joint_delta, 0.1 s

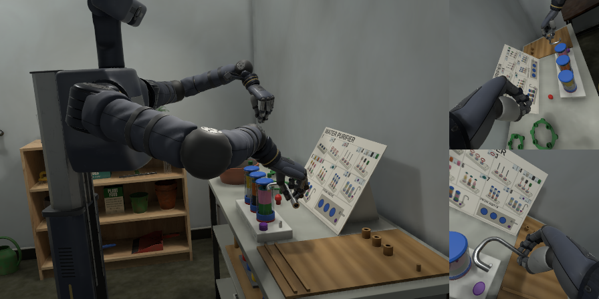R joints 74 36 -90 112 37 -65 82, 535 -41 148, 3 20 -98, 99 13 6, 4, tips 15 38 124, 23 57 125, 6 56 125, -10 42 56, -22 41 51. L joints 75 83 -60 99 111 -74 -35, 478 402 312, 0 0 -100, -64 77 0, 0, tips 15 -42 124, 23 -51 125, 6 -51 125, -10 -41 60, -21 -41 55. Torso joints 713. Base. Camera 403 -1098 502, -5 98 -20, 100 4 -5

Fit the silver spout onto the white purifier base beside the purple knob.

R527508525505579515465496t502518493i499492497m499492496r500500500l500500500 L500500500500499500500500t500496499i499502499m500502499r500500500l501501500 B500500500
